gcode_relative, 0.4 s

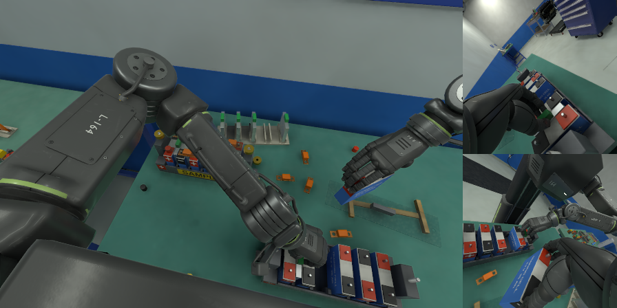R 392 -231 1076, 0 0 -100, -57 82 0, 81, tips 12 -16 101, 18 94 101, 4 93 103, -10 89 102, -23 86 87. L 234 -119 962, 2 -2 -100, 8 100 -2, 8, tips 14 -29 105, 20 -50 105, 5 -49 105, -9 -36 47, -19 -35 43. Base. Head 12 55. Camera 125 13 1469, 56 12 -82, 21 -98 0

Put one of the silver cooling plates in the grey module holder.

T2 G91 G1 X0.4 Y0.4 Z1.6 A0.0 B0.0 C0.0 S13.4
T2 M100 (thumb) 0.0 11.0 2.7
T2 M100 (index) 0.7 -7.0 1.4
T2 M100 (middle) 0.4 -7.2 2.3
